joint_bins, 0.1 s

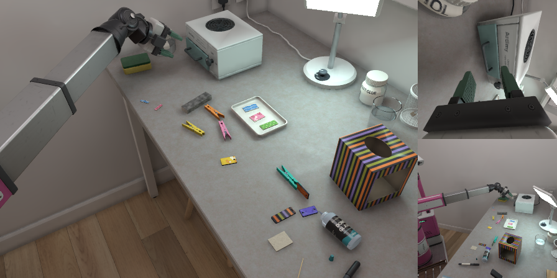R joints -86 93 209 209 -37 -57 -40, 99 1057 96, 54 55 -63, 42 47 78, 51. Camera 541 66 690, -24 69 -69, 96 28 -6

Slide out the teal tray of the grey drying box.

128 128 128 128 128 128 128 138
